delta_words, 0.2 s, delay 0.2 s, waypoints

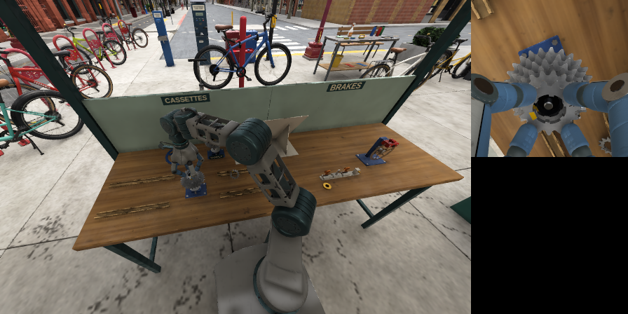R -209 559 465, 0 100 0, 84 0 54, 42, tips 0 -31 157, 31 0 157, 0 30 157, -31 0 157. Base. Head -12 45. Camera 718, 0 71 71, 100 0 0

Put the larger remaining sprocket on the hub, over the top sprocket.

R left 1 down 3 near 1 tipaway 0 close 15t500507498i489500496m500488496r513500496 B500500500
